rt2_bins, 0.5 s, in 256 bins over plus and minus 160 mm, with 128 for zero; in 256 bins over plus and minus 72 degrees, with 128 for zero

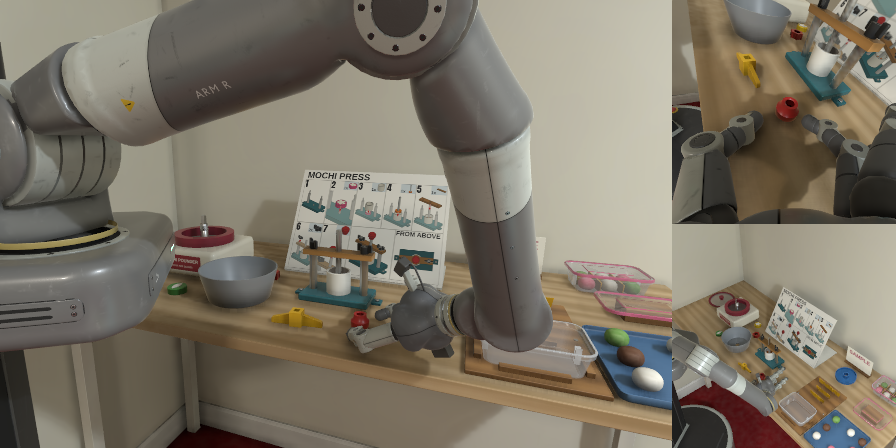R 491 133 26, -36 83 -43, 86 47 18, 51, tips 0 -40 176, 30 124 157, 0 34 178, -30 124 158. Base. Camera 252 -490 355, 25 94 -21, 97 -26 1

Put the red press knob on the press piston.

0 126 140 131 108 128 130 175 128 132 128 128 128 128 128 128 128 128 128 128 128 128 128
